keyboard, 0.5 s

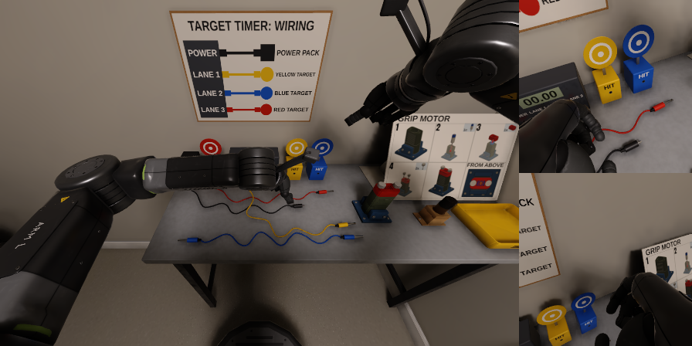R 210 173 372, -39 83 39, 71 1 70, 15, tips 17 26 106, 17 68 107, 6 44 74, -10 40 66, -21 39 59. L 88 386 338, 42 91 -4, 2 -6 -100, 14, tips 17 -26 107, 17 -67 108, 6 -43 74, -10 -40 66, -21 -39 60. Base. Head 0 38. Camera 504, 0 67 74, 100 0 0

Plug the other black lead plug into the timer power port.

L> d10 f62 w22 e1
